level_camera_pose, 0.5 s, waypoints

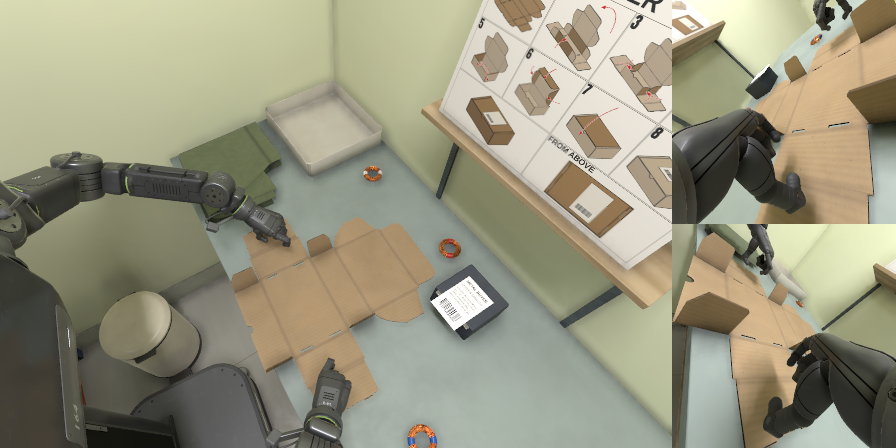R -33 810 130, 4 98 20, 20 -20 96, 29, tips 13 11 91, 13 67 92, 5 37 63, -8 34 55, -18 33 51. L -170 815 471, 19 98 -8, -91 21 36, 29, tips 14 -11 91, 13 -67 91, 5 -37 63, -8 -34 56, -18 -33 50. Base. Camera 1650, -2 84 55, 100 2 0
R492702283504598520520480596029t500500500i500500500m500500500r500500500l500500500 L458704368519598492409521536029t500500500i500500500m500500500r500500500l500500500 B500500500

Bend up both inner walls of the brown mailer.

R507709278504598520521480596028m500500499r500500501 L450710386520598491409521536029t499500500i501500500m500500499r500500499
